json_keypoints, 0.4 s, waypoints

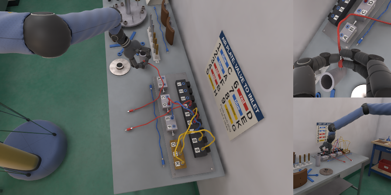R 454 -1018 145, -1 -56 -83, -73 57 -38, 1, tips 0 -16 160, 15 4 160, -15 12 160. Base. Camera -252 -1130 1041, 46 7 -88, 13 -99 -1
{"arm": {"points": [454.5, -949.9, 244.1, 461.1, -1023.5, 149.0, 446.0, -1011.7, 141.1], "thumb": [0.0, -15.6, 159.7], "index": [15.2, 3.6, 159.8], "middle": [-15.2, 11.6, 160.1]}, "base": [0.0, 0.0, 0.000]}

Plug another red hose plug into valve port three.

{"arm": {"points": [398.1, -1067.6, 192.3, 378.6, -1163.5, 122.1, 362.0, -1153.2, 115.6], "thumb": [0.0, -6.0, 153.8], "index": [15.2, -3.1, 155.7], "middle": [-15.2, 3.9, 156.2]}}
